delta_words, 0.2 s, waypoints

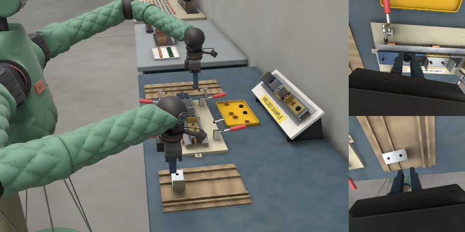R -30 635 978, -2 98 21, 9 21 -97, 16. L 72 601 1579, 2 100 1, -6 1 -100, 17. Base. Camera 748, -2 43 90, 100 4 0

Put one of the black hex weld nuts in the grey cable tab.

R right 13 down 10 near 1 tipaway 0 open 1 L left 41 down 13 near 11 ccw 7 tipleft 1 close 17 B500500500
